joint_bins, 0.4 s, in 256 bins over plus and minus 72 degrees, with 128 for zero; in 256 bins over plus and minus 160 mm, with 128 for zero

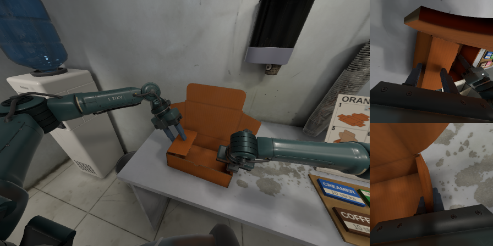R joints 87 28 -99 115 -122 84 -82, 455 -73 22, 43 -5 -90, -13 -99 -1, 10. L joints 92 50 -92 97 -65 72 -144, 471 145 96, -6 -49 -87, -10 -86 49, 47. Torso joints 244. Base. Head 15 35. Camera 112 23 439, 79 21 -58, 26 -97 0

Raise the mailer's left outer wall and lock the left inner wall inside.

128 128 128 128 128 128 128 21 129 127 127 128 125 129 130 107 128 128 128 128 128 128
